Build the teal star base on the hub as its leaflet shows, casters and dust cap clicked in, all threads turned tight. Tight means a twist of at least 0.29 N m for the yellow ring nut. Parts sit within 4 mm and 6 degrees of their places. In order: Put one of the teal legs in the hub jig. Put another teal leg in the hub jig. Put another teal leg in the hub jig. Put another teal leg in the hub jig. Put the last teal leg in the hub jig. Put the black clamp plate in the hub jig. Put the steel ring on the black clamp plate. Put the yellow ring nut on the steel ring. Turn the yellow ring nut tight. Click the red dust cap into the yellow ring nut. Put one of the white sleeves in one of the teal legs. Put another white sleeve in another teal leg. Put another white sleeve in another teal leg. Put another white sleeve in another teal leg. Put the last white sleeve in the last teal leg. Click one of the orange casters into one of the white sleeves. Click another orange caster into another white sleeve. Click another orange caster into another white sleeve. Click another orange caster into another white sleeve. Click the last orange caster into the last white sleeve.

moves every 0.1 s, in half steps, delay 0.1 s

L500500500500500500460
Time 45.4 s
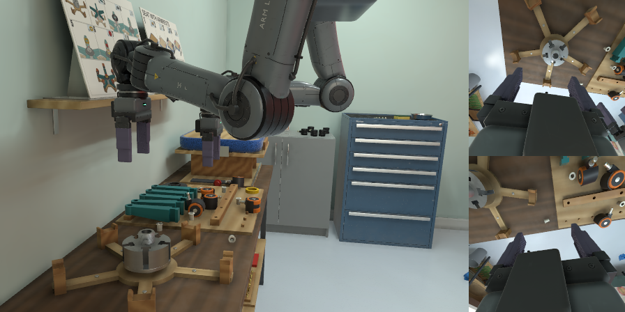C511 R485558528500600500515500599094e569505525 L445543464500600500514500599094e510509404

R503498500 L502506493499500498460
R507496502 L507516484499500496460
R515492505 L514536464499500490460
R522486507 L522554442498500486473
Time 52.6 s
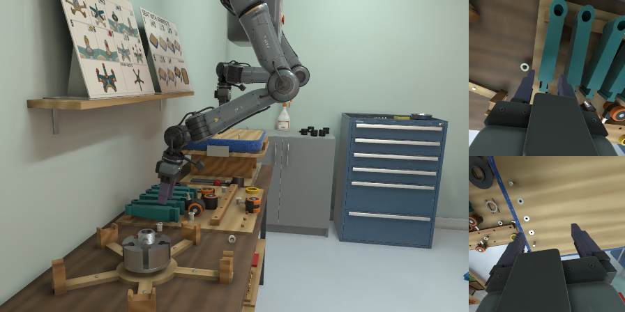C511 R489542709500600500515500599094e572491698 L446597554480598503515500599048e537502552

hold
L498512501
L497524503
L494536502
L491542502501500502500
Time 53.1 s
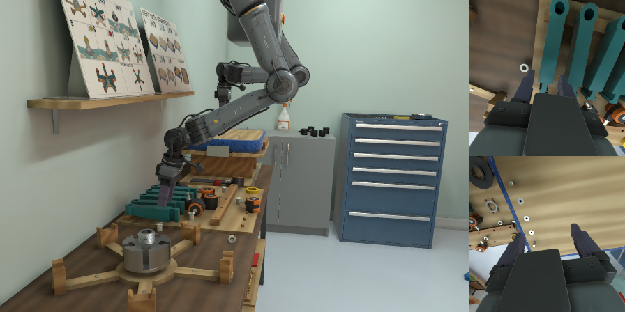C511 R489542709500600500515500599094e572491698 L446600554480598503515500599048e536503552

L493538501
L494528500
L497514500
hold
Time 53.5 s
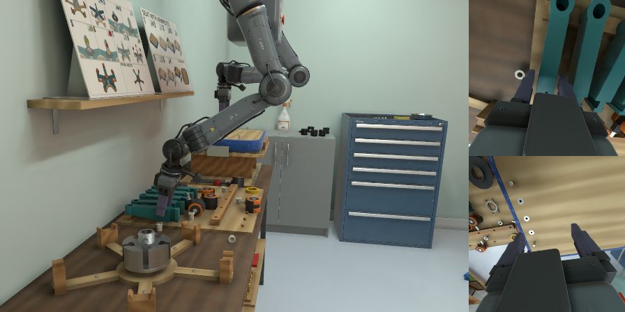C511 R489542709500600500515500599094e572491698 L444608554479598503515500599048e531505551

hold
L500500500500500500460
L500500500500500500460
L500500500500500500460
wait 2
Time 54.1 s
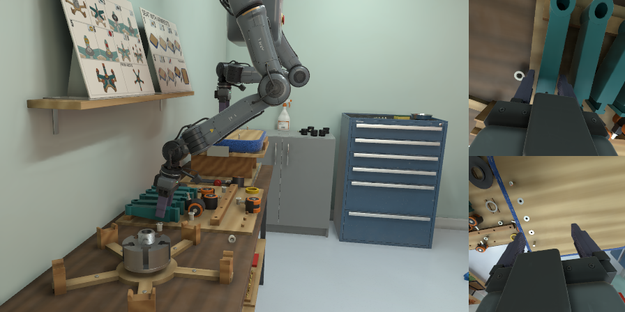C511 R489542709500600500515500599094e572491698 L444608554479598503515500599047e531505551

L500500500500500500460
hold
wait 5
L500484500
L499464498500498500500
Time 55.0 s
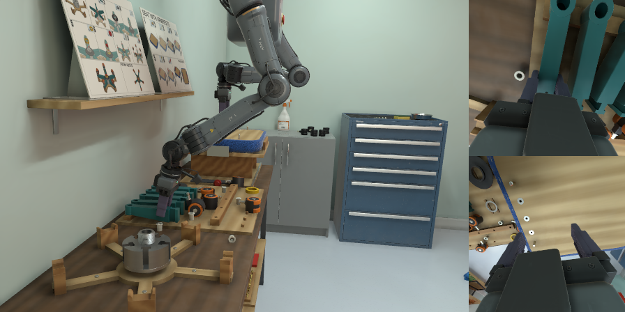C511 R489542709500600500515500599094e572491698 L444608554479598503515500599034e531505551

L499434490500490500500
L505410478500478500500
L509404458500456500500
L513412439500436500500
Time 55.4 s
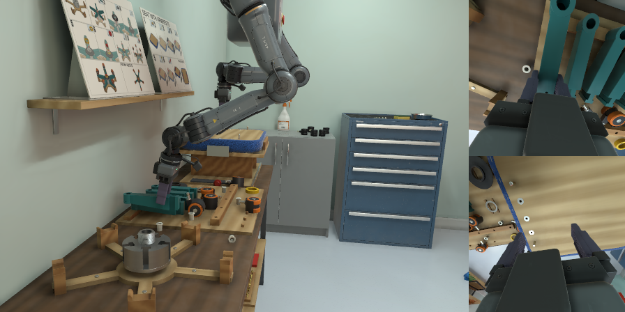C511 R489542709500600500515500599094e572491698 L444595552479598502506500600034e537503554

L516430426498424501500
L516448420498418501500
L518462419500418500500
L516472420500418500500
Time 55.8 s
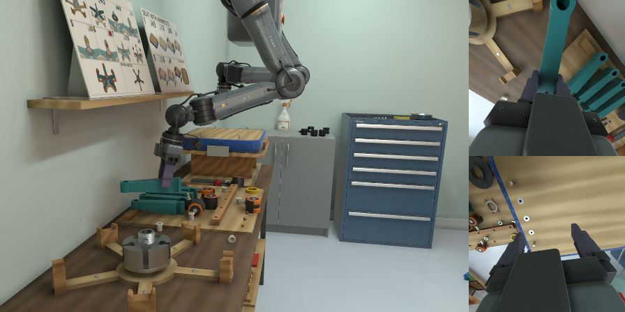C511 R489542709500600500515500599094e572491698 L448579536482598490453500588034e542500565

L516480420498418501500
L520484419497418500500
L520488422499418498500
L520492422500418500500
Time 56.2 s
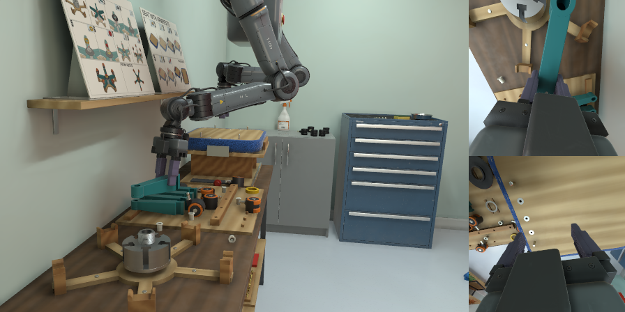C511 R489542709500600500515500599094e572491698 L453574519491598481410500543034e537502569

L519494421498418501500
L520498422497420500500
L520500422499420498500
L522504424500418500500
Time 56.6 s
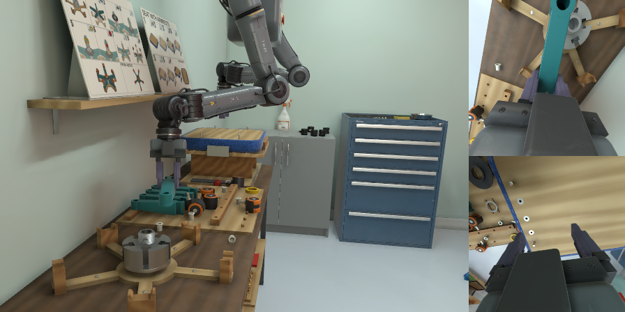C511 R489542709500600500515500599094e572491698 L458573502504598480402500481034e529506564

L521508426500418500500
L524512427499420498500
L523520425499420498500
L524528427497422500500
